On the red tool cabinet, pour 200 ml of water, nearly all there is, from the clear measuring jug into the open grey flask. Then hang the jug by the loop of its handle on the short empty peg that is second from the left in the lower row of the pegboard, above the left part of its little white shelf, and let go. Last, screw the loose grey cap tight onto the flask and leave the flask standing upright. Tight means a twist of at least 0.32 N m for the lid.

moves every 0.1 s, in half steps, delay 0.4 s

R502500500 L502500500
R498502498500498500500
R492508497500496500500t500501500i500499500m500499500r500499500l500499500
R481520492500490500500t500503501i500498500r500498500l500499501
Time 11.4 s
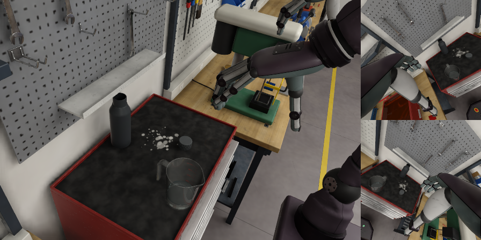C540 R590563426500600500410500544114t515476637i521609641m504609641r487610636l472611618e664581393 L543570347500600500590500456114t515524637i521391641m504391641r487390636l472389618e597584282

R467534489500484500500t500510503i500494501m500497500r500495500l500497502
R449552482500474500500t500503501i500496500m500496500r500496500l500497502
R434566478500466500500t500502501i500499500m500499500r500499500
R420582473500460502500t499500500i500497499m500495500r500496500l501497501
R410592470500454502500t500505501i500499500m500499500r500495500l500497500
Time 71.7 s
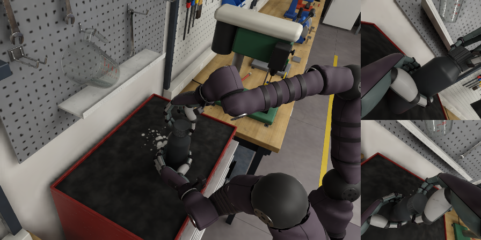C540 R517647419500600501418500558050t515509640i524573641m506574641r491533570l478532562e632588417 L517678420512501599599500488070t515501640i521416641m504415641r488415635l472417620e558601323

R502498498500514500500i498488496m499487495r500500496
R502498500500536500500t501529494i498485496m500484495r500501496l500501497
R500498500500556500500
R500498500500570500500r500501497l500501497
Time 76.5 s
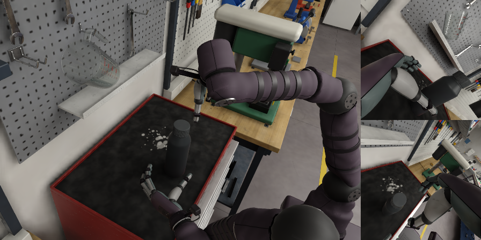C540 R527623414500600499514501599080t515494640i524589641m507589641r491532570l478532563e615591402 L511674391513501599599500487114t515524637i521391641m504391641r488390636l472389618e561596304

hold
hold
hold
L502498500
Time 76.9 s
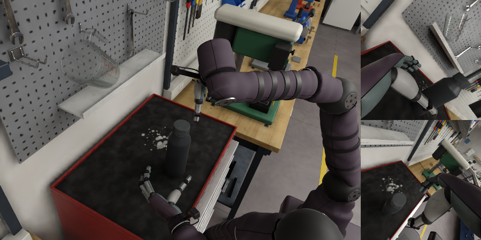C540 R527623414500600499514501599080t515494640i524589641m507589641r491532570l478532563e615591402 L510673389513501599599500487114t515524637i521391641m504391641r488390636l472389618e562596301

hold
hold
hold
hold
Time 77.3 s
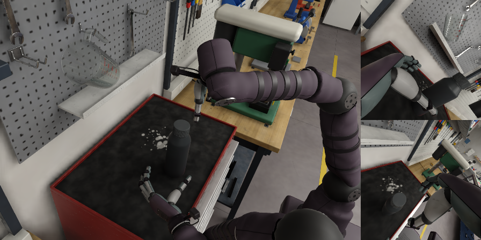C540 R527623414500600499514501599080t515494640i524589641m507589641r491532570l478532563e615591402 L510673389513500599599500487114t515524637i521391641m504391641r488390636l472389618e562596301

hold
hold
hold
hold
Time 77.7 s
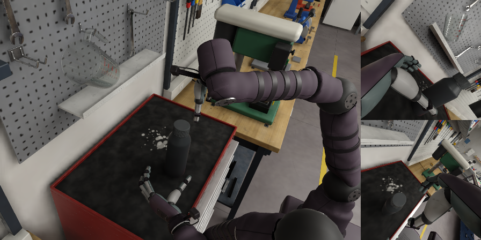C540 R527623414500600499514501599080t515494640i524589641m507589641r491532570l478532563e615591402 L510673389513500599599500487114t515524637i521391641m504391641r488390636l472389618e562596301

hold
hold
hold
hold
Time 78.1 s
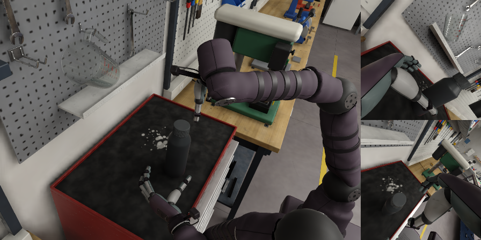C540 R527623414500600499514501599080t515494640i524589641m507589641r491532570l478532563e615591402 L510673389513500599599500487114t515524637i521391641m504391641r488390636l472389618e562596301

done
